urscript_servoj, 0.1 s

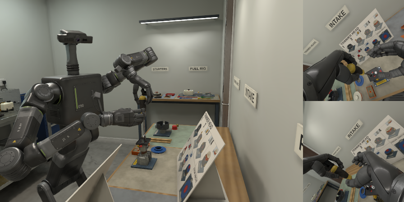R joints 32 44 -40 130 51 -27 96, 394 -5 1182, -7 100 -5, 100 7 0, 61, tips 15 9 125, 21 84 125, 4 85 125, -12 85 121, -27 87 109. L joints 124 29 -98 122 85 -92 106, 386 71 1206, 0 0 -100, -97 -26 0, 28, tips 15 -25 124, 24 -67 125, 6 -68 126, -10 -40 66, -22 -39 60. Torso joints 382. Base. Camera 928 -793 1420, -48 85 -20, 87 49 -3
servoj([0.5611, 0.7705, -0.7016, 2.2618, 0.8978, -0.4655, 1.6804]) # right
rq_move(94) # right
set_thumb([0.015, 0.009, 0.125]) # right
set_index([0.021, 0.084, 0.125]) # right
set_middle([0.004, 0.085, 0.125]) # right
set_ring([-0.012, 0.085, 0.121]) # right
set_little([-0.027, 0.087, 0.109]) # right
servoj([2.1720, 0.5012, -1.7025, 2.1254, 1.4767, -1.6122, 1.8413]) # left
rq_move(181) # left
set_thumb([0.015, -0.025, 0.124]) # left
set_index([0.024, -0.067, 0.125]) # left
set_middle([0.006, -0.068, 0.126]) # left
set_ring([-0.010, -0.040, 0.066]) # left
set_little([-0.022, -0.039, 0.060]) # left
set_torso([0.382])
set_base([0.000, 0.000, 0.0000])

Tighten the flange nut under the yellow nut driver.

servoj([0.5594, 0.7694, -0.7029, 2.2609, 0.8957, -0.4648, 1.6795]) # right
set_thumb([0.015, 0.008, 0.124]) # right
set_index([0.021, 0.085, 0.125]) # right
servoj([2.0964, 0.6800, -1.6409, 2.1807, 1.4381, -1.3632, 1.3150]) # left
rq_move(247) # left
set_thumb([0.017, -0.049, 0.116]) # left
set_index([0.022, -0.058, 0.122]) # left
set_middle([0.006, -0.057, 0.121]) # left
set_ring([-0.010, -0.041, 0.064]) # left
set_little([-0.021, -0.040, 0.058]) # left
set_base([0.000, 0.000, -0.0003])
